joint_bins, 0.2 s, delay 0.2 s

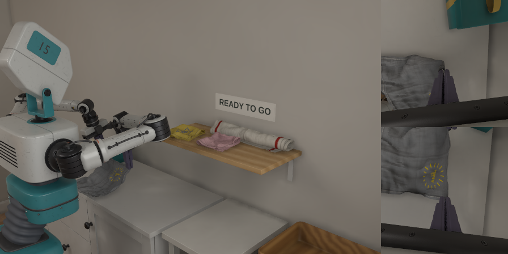R joints 103 18 -99 103 -94 67 -2, 468 36 152, 26 23 -94, 97 -6 26, 2. L joints 105 60 -101 117 -91 74 146, 469 228 156, 26 -12 -96, 96 -1 26, 2. Torso joints 305. Base. Camera -529 -1360 839, 68 68 -29, 71 -71 -1

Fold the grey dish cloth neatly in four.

126 127 125 123 120 123 126 6 128 124 123 121 123 119 129 6 127 128 128 128
